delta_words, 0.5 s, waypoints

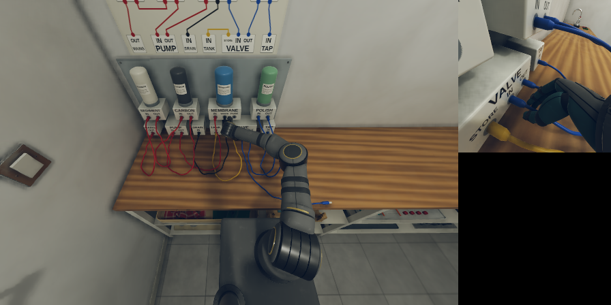R 76 659 625, -15 84 53, 99 17 0, 13, tips 12 26 105, 19 50 105, 6 53 105. Base. Head 0 52. Camera 1538, 0 79 61, 100 0 0

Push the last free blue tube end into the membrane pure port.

R right 8 up 48 near 21 tipnear 1 ccw 2 open 14t500494500i501509500m500506500
